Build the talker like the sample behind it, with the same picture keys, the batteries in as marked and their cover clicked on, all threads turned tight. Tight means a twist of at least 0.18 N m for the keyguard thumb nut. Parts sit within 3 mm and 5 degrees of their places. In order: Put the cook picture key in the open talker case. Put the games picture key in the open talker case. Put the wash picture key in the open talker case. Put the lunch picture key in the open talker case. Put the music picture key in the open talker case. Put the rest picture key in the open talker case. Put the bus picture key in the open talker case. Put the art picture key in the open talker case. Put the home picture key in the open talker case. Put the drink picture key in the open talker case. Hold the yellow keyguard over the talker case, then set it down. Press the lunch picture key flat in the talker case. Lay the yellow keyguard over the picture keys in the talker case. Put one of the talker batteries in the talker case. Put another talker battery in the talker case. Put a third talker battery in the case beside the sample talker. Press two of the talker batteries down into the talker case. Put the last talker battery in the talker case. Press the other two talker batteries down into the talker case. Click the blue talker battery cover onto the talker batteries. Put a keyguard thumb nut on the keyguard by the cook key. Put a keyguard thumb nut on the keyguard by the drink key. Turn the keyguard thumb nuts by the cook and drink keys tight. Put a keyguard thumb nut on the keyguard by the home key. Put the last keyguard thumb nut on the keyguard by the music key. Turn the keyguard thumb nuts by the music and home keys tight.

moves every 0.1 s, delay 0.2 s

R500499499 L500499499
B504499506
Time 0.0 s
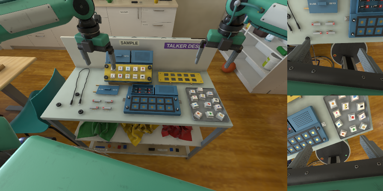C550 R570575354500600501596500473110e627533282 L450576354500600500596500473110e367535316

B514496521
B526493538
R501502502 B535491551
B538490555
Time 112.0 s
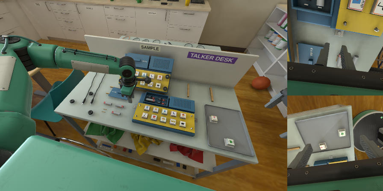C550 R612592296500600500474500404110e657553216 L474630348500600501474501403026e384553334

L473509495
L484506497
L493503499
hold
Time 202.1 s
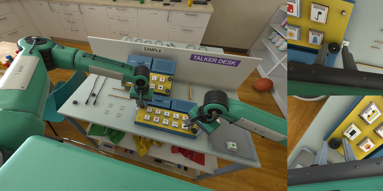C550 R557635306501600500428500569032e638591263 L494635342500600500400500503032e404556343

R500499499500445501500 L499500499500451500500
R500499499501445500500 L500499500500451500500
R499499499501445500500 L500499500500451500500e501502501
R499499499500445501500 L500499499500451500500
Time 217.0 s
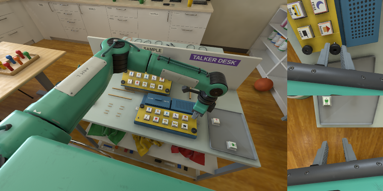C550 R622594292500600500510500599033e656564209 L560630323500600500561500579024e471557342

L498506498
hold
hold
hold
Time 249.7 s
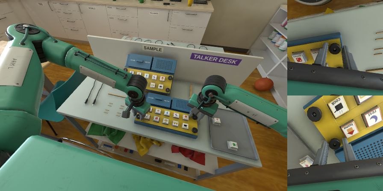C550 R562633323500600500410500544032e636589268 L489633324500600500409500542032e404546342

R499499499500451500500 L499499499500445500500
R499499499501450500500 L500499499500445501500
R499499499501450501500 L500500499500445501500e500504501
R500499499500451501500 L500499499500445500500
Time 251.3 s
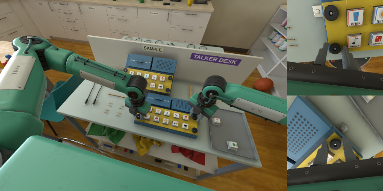C550 R562633323500600500577500436032e638577270 L489633324500600500594500466032e402556342

R500499499500451501500 L500500499500445500500e499506501
R500500499500454501500e501495502 L500500499500449500500
R500499500500470500500 L500499499500468500500
L500498499500488500500
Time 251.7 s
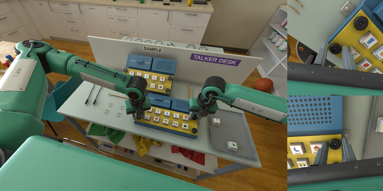C550 R562633323500600500600500501032e638574270 L489633324500600500591500542032e401558342

hold
hold
R500499499501500500477 L499500499500500500477
hold
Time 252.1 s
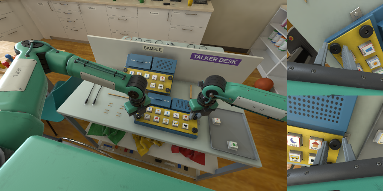C550 R562633323500600500599500511032e638573271 L490633324500600500586500552032e401558342

R499499499500500500500
R500499499
R500499499500504500500 L499499499500504500500
R500499499500523500500 L499499499500524500500
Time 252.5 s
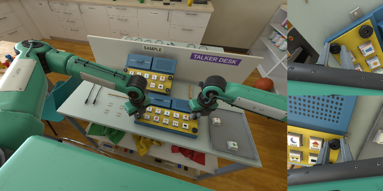C550 R562633323500600500599500512024e638573270 L489633324500600500585500552024e401558342

R500499499500544500500e499503500 L499499499500545500500e501494500
R500499499500555500500 L499499499500555500500
R500499499500557499500e501504499 L499499499500557500500e502492501
R500499499499557499500e498510500 L499499499500557500500
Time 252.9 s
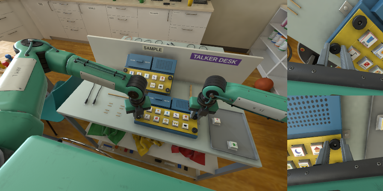C550 R562633323500600500591500459024e638575270 L489633324500600500600500501024e401557342

R499499499499557499500 L499499499500557500500
R499499499500557499500 L499499499500558500500
R499499499500557499500 L499499499500558500500e501493501
R499499500500557499500 L499499499500557500500
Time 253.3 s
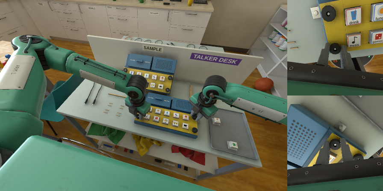C550 R562633323500600500531500405024e638578269 L489633324500600500568500426024e402554342

R499499500500557499500 L499499499500557500500
R499499500500557500500 L499499499500557500500
R499499500500557500500 L499499499500557500500e502493500
R499499500500557500500 L499499499500557500500
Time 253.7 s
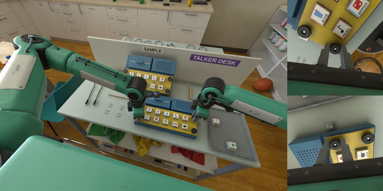C550 R562635323500600500450500413024e637583268 L489635324500600500491500400024e403554342

R499499500500557500500e498509500 L499499499500557500500
R499498500500557500500 L499499499500557500500
R499498500499557500500 L499499499500557500500e503495500
R500498500499557500500 L499499499500557500500
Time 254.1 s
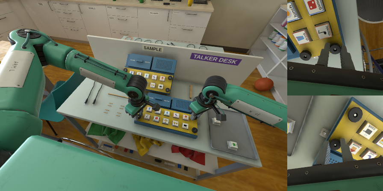C550 R562633323500600500402500479024e637586268 L489633324500600500420500440024e403550342

R500498500500557499500 L499499499500557500500e503495500
R500498500500557499500 L499499499500557500500
R500498500500557499500 L499499499500558500500
R499498500500558499500 L499499499500559500500e503494500
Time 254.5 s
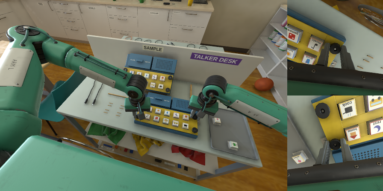C550 R562633323500600500418500557025e636590267 L490633324500600500402500518025e404547342

R499499499500559499500e496508500 L499499499500559500500
R499499500500558500500 L499499500500558500500
R499499500500554500500 L499499500500554499500
R499499500500535500500 L499499500500535499500
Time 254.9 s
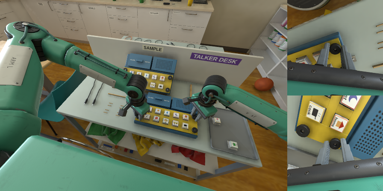C550 R562633323500600500487500599026e634594267 L489633324500600500448500585025e405545342

R498499500500514500500
hold
hold
R499499500500501500510 L500499500501501500510
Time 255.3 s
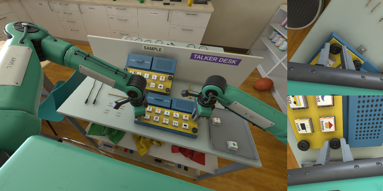C550 R562633323500600500518500598024e634596267 L489633324500600499476501597025e405545342

R499499500500501500508 L500499500501501500508
hold
hold
R500497499 L499497498
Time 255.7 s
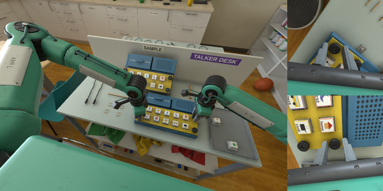C550 R562633323500600500519500598032e634596266 L489633324500600500476500597033e405545342

R501486498 L497485499
R505474496 L494474501500498500500
R515469489500497500500e515476492 L485472504500492500500e480483489
R527470481500495500500e525467480 L476475507500486500500
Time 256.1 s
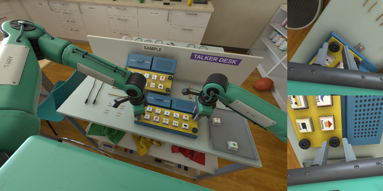C550 R563628323500600500519500598032e634593267 L488627324500600500475500597033e402542341

R534471477500494500500e528471470 L469478510500482500500
R536472475500494500500e525477466 L466480511500481500500
R537473476500494500500 L466480511499481501500
R537473476500494500500 L466480511499481501500
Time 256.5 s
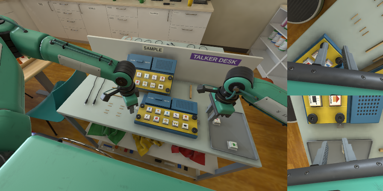C550 R576616314500600500511500599032e645581255 L476618329501600500453500588033e387537333

R537473476500494500500 L466480512500481500500
R536474476500494500500 L465481511501481500500
R531477479499495500500 L465480511500482501500e472499474
R526481483499496499500 L466480511500482501500e473500474
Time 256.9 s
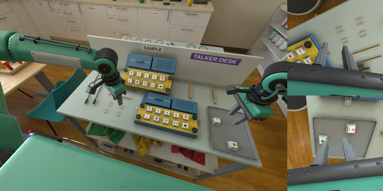C550 R592604304500600501502499600032e653573237 L462610334501600500430500572033e371538321

R518487489 L467481512500481500500e475503474
R511492493500498500500 L466481512500481500500
R505496496500499500500 L465480512500481501500
L466481511500482501500
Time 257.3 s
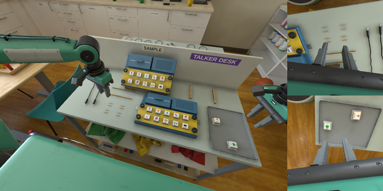C550 R600599299500600500497500600032e656569228 L448602339501600500413501550033e360539310

L470483509500484501500
L475485508500487500500
L483490505500491500500
L490494503500494501500
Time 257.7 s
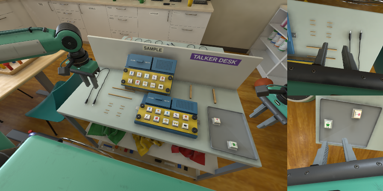C550 R601598298500600500497500600032e656569228 L435595344501600500404501528033e353543301

L495496501
hold
hold
hold
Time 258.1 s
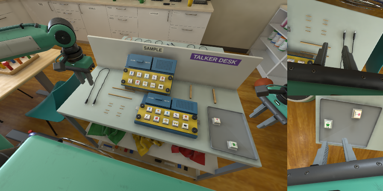C550 R601599298500600500497500600032e656569228 L432593345500600499403500523033e352544299

hold
hold
hold
hold
